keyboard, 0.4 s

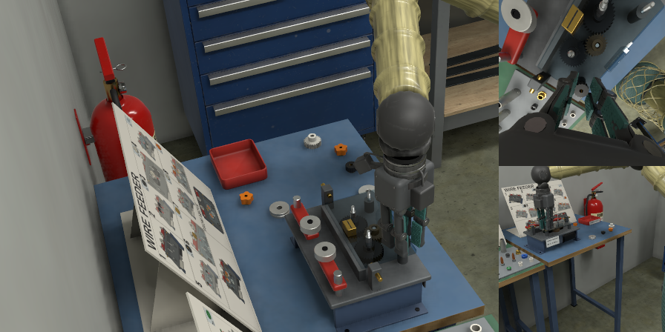R 157 879 918, 0 100 0, 80 0 60, 24. Camera 1009, -7 61 79, 99 11 0

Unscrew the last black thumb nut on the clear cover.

> q45 x24
